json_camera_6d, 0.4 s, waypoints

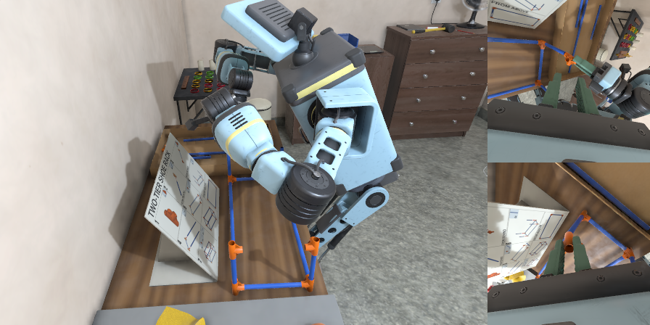R -51 -96 1159, -19 93 31, 63 -13 77, 15. L -62 -98 978, -1 20 98, -5 -98 20, 26. Base. Camera 770, -3 -83 -55
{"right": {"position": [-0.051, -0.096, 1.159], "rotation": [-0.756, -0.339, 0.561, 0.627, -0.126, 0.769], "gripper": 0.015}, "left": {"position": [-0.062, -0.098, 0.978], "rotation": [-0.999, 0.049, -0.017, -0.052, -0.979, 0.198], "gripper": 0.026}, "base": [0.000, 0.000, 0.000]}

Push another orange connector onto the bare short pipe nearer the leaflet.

{"right": {"position": [-0.053, -0.091, 1.160], "rotation": [-0.756, -0.338, 0.561, 0.627, -0.125, 0.769], "gripper": 0.000}, "left": {"position": [-0.062, -0.098, 0.978], "rotation": [-0.999, 0.049, -0.018, -0.052, -0.979, 0.198], "gripper": 0.026}, "base": [0.000, 0.000, 0.000]}
